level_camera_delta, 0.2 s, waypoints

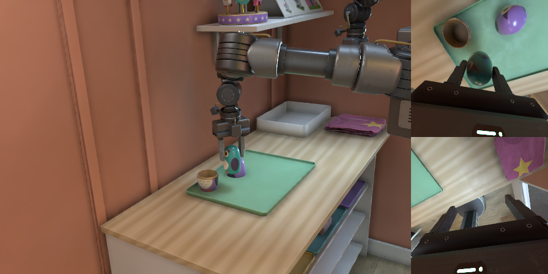R 553 310 1564, 0 100 0, 73 0 68, 110. L 59 504 1228, 0 100 0, 94 0 34, 57. Camera 633, -2 34 94, 100 5 0

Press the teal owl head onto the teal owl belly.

R499501500 L463495509500454500490
